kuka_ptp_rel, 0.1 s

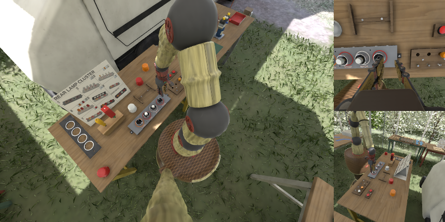R joints 17 2 37 112 1 30 -32, 434 -121 110, -1 1 -100, 23 -97 -1, 34. Torso joints 268. Base. Camera 23 155 895, 31 -24 -92, -60 -80 0

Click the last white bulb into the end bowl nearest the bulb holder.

PTP_REL {A1 2.51, A2 1.57, A3 -0.49, A4 -2.03, A5 -0.01, A6 0.95, A7 -2.50}
